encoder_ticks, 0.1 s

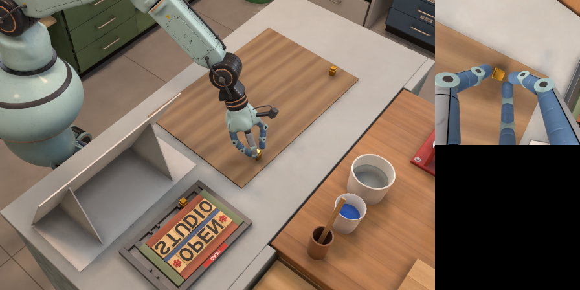R joints 74 54 75 -11 25 125, 123 -709 45, -8 -45 -89, -99 15 1, 20, tips 0 -34 147, 8 5 147, -9 5 147. Torso joints 279. Base. Camera -593 -1112 1116, 50 36 -79, 60 -80 1
2894,2659,2899,1924,2336,3469,20,0,-34,147,8,5,147,-9,5,147,279,0,0,2048

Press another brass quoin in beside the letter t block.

2892,2676,2899,1913,2318,3482,20,0,-34,147,8,5,147,-9,5,147,279,0,0,2048
